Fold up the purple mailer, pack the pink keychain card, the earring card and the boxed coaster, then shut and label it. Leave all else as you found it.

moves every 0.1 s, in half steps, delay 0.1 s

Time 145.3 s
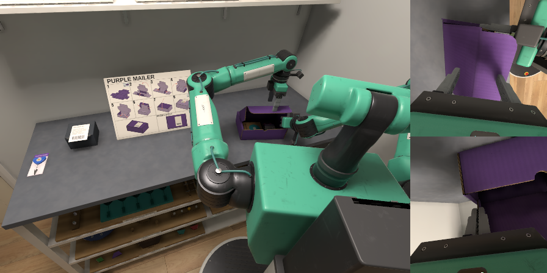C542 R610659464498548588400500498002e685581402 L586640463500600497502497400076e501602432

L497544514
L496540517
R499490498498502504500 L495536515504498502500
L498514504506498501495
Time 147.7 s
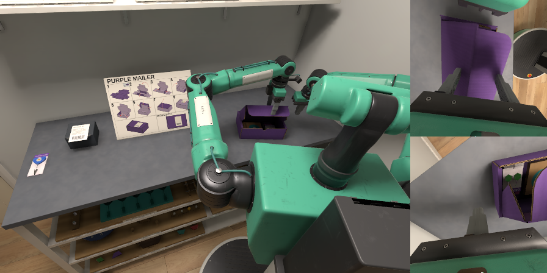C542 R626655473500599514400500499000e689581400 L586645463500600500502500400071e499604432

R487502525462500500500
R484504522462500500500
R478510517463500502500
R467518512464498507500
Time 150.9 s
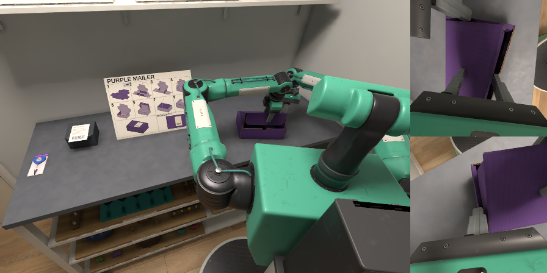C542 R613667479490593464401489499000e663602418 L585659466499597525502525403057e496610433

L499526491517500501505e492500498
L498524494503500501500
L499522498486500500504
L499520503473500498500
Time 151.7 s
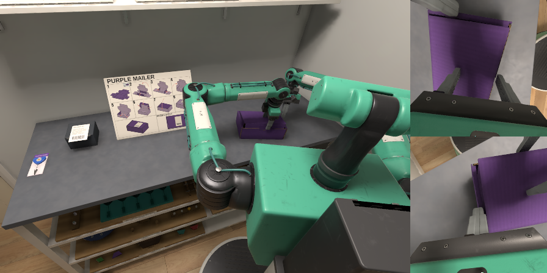C542 R613667479490593464401489499000e663602418 L585666463500599516502516401078e496613433

L501512487477500498500
L501510494477500498500
L501512497483500499500
L500516500
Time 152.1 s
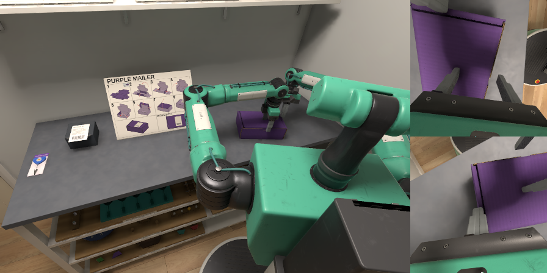C542 R613667479490593464401489499000e663602418 L585668461500600503502503400078e496616433

L500518500496500500500
L500516500
hold
hold
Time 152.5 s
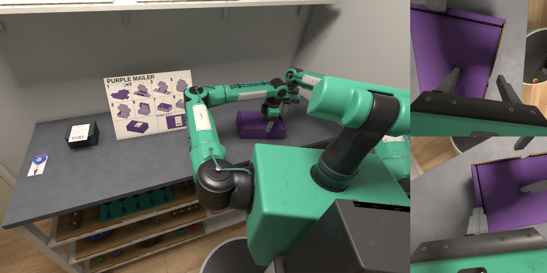C542 R613667479490593465401489499000e663602418 L585669461500600502502502400078e497617433

R499498506 L497478499e503484501
R500462512501498497510 L491442497e493466497
R506434510507488500500 L467422490499500498500
R512424500514480500519 L442430476503500498500
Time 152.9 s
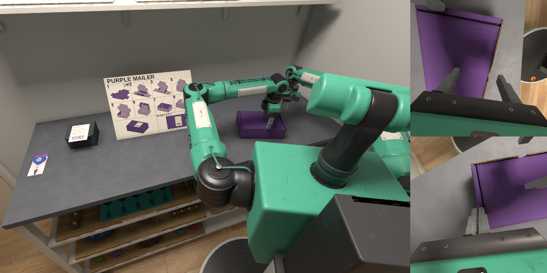C542 R614661481491593465401489496010e662598418 L582660461500600500502500400078e494612432

R520440494519474500500 L417452470508500497500
R523464492522470500512 L401482471508500497495
R525476494520468501500 L393498474508498497500e392504458
R523476495520468501509 L393500474509498496500e391504449
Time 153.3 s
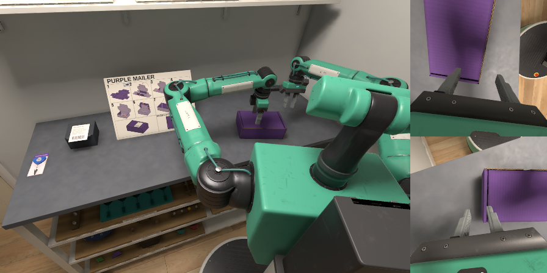C542 R618652480497597476403491476033e667592415 L565654456503600506502506400073e479610428

R522476493520468501500 L391498470511498498500e390506440
R518476491517468501504 L392496469509500496500e398512435
R513482491516466502500 L393496471508500497500e404512429
R510484494513466501500 L394496473508500497500e405508419
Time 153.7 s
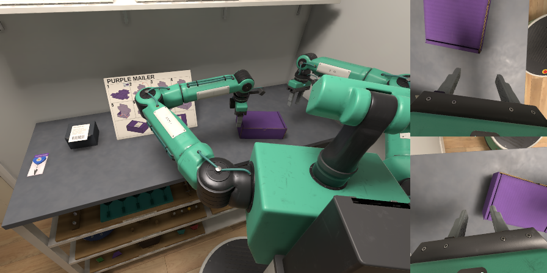C542 R622647479500599489412495453046e675586410 L542653450506599514504513401073e455611415

R508486495511464502500 L393496471511498498500
R504486495508464502500 L393494471511498498497
R498488494508464502500 L393494471509500496500
R497492495506464501500 L394496473509500496500
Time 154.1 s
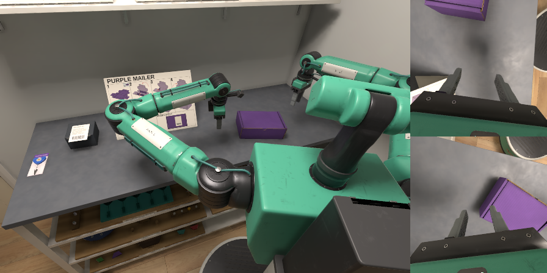C542 R623644478501600497428498431046e680585407 L519652444508597521505521402070e435613396

R497494495504464502500 L396496472511498498500
R494494494503464501496e497500502 L396496472509498499500
R492496495503462501500e493500504 L396494472509500496500
R488496496501462502496 L393494471509500496500
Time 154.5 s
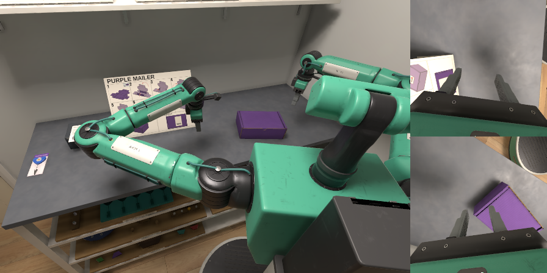C542 R621643478501600500449500414042e681585406 L496652439510595528506528404070e420617371

R490498495500464500500 L393494471511498498500
R490498495500464500495 L396494472511498498496
R488498496500462500500 L396494472511498498500
R488498496500462500495 L394494473509498496500e498510394
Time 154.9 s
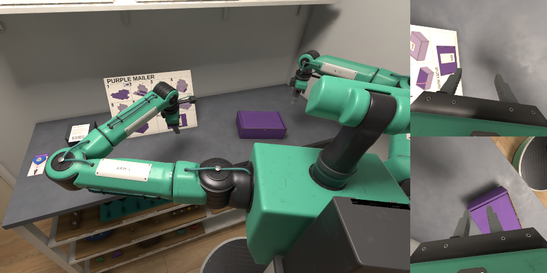C542 R618642477500600500479500402033e680586408 L470651432512592537508536407066e413619337

R490498495500462500500e493508507 L393494471509500496500e506514401
R491498497500466500500e492502505 L393494471511500498500e511514410
R495498496500480500500 L396492472511498498500e513512420
L393494471511498498500e515514431
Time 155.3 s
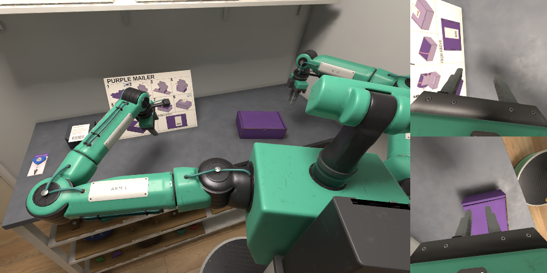C542 R616642477500600500502500400028e679586408 L447650427515589543509542410066e415622316

L394494473511498498500e515512443
R502498499 L394494473509498496496e514512448
L393494471509498496500e513512461
L393492471511498498500e511514469
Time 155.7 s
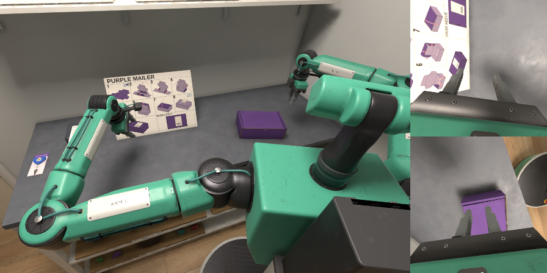C542 R616642477500600500502500400028e679586408 L426649422517585549511548413062e418624306

L393492471511500498500e509516477
L395492470511500498500
L394494473511498498500
L394496473511498498500
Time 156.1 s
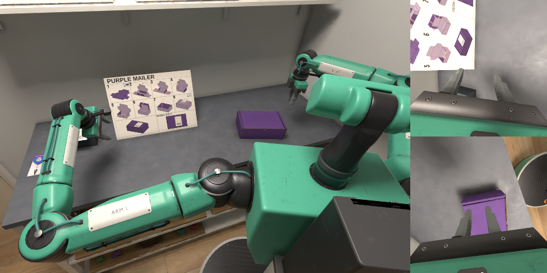C542 R616642477500600500502500400028e679586408 L400648415519580556513555417062e420628300

L393500478512498497500
L393506481514498496500e492516524
L393514488516498495500
L395522496517498496500
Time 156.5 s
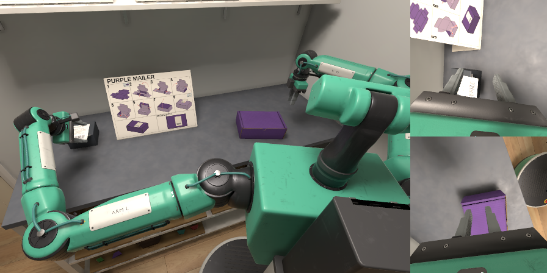C542 R616642477500600500502500400028e679586408 L377650412522573564516563424062e419631304

L398528501518496495500
L404530502518496495500
L441518500
L481504500
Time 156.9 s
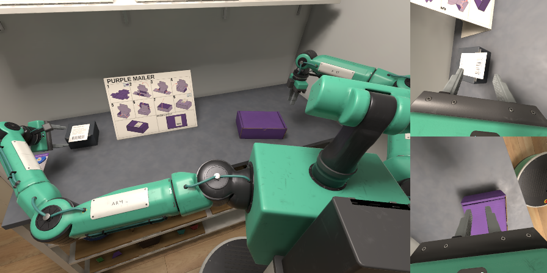C542 R616642477500600500502500400028e679586408 L359656412523565573519570431062e417632312

hold
L504496500
L502498499502500499500
hold
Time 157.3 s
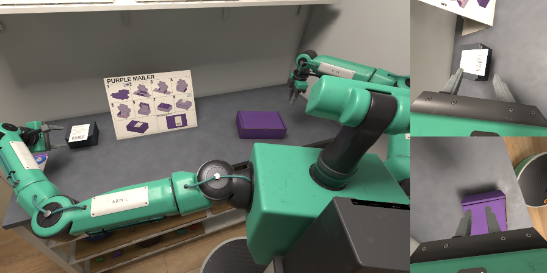C542 R616642477500600500502500400028e679586408 L358656412523564573519570432062e416632314

L504502502508500502500
L510510508522500508500
L513518513533498510500
L516522518537498509500
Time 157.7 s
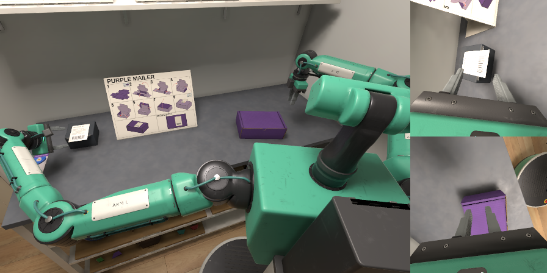C542 R616642477500600500502500400028e679586408 L359658414521557579517578439062e417634312

L517524530530500507500
L516526544518500505500
L512520545509500503500
L508512528
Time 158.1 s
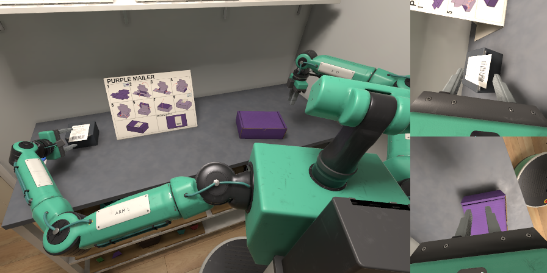C542 R616642477500600500502500400028e679586408 L362664422519543588514588455062e420644309

L505504511500500500460
L504500502500500500460
L503498501500500500460
L502498499500500500468
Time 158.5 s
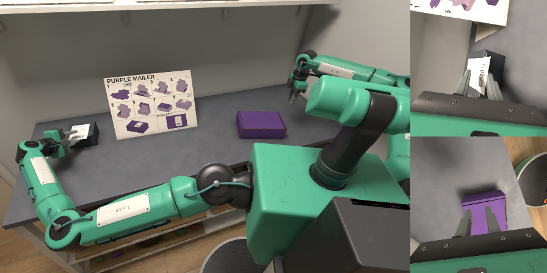C542 R616642477500600500502500400028e679586408 L363665425519542589514589456013e419645312

hold
hold
hold
hold
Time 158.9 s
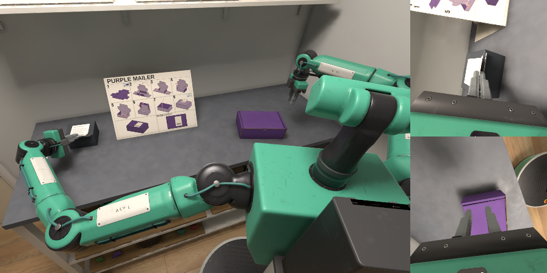C542 R616642477500600500502500400028e679586408 L363665425519542589513588455000e419645312

hold
L502468492
L499438484496498498500
L484418475486500497500
L470412476478500495500
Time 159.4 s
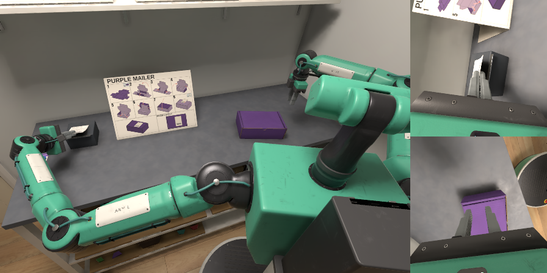C542 R616642477500600500502500400028e679586408 L361655422519546587515586452000e418640311

L473408480473500491500
L493410481473502491500
L540434488480504494500
L586462497488504496500
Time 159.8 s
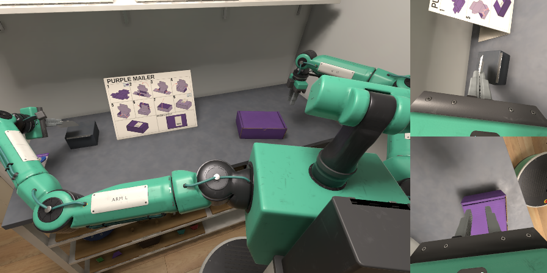C542 R616642477500600500502500400028e679586408 L360638419523559577518575437000e415630317

L608482505494504499500e513518454
L613492513497506499500
L615496519497506499500
L614498522497506499500
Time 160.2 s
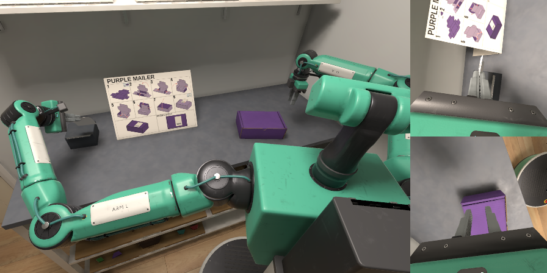C542 R616642477500600500502500400028e679586408 L380636420525562574517573434000e417632310

L613498520499506498500
L612498523499506498500
L611498524499506498500e501500497
L612498523499506498500e499502503
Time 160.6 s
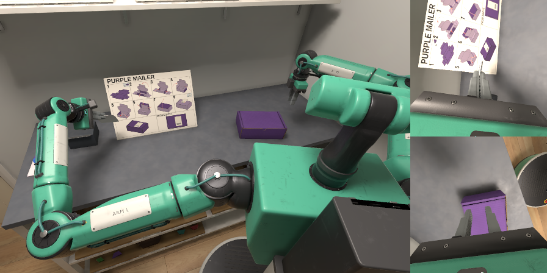C542 R616642477500600500502500400028e679586408 L406636426528563572514572432000e419632304

L612496523499504498500e497496507
L609496522497504499500e495490510
L609496522497506499500e492492522
L611496524499506498500
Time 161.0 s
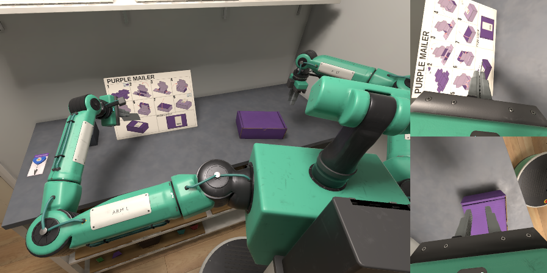C542 R616642477500600500502500400028e679586408 L430636432530565570513570430000e418631306

L609498522499506498500
L609498522497506499500
L609496522
L609496522497504499500e486482556
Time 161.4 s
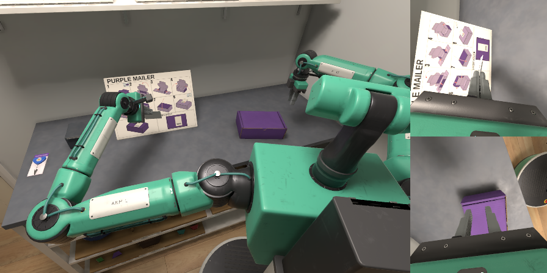C542 R616642477500600500502500400028e679586408 L450636436532566568511569429000e417628311

L609498522497506499500e485488562
L608496523499506498500
L607496522499506498500
L608496521497506499500
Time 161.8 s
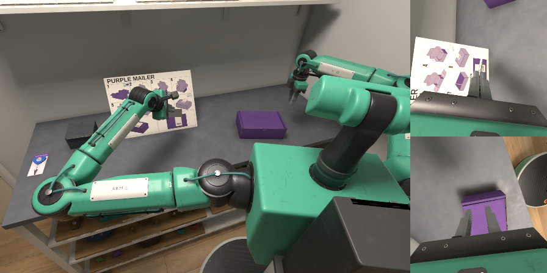C542 R616642477501600500502500400028e679586408 L473635442535566566509568427000e414625324

L609498522
L609498522498504501500
L609496522499506498500
L608496521499506498500
